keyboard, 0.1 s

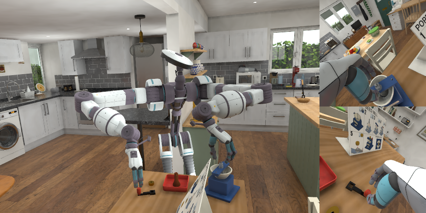R -143 615 1082, 0 100 0, 12 0 -99, 31, tips 21 32 153, 33 84 154, 9 83 154. L 283 504 1082, 0 100 1, -80 0 61, 45, tips 22 -25 153, 34 -91 154, 9 -91 155. Base. Camera 691, -1 20 98, 100 5 0

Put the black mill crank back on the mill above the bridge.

L> d7 r8 w1 k1 e2 l1
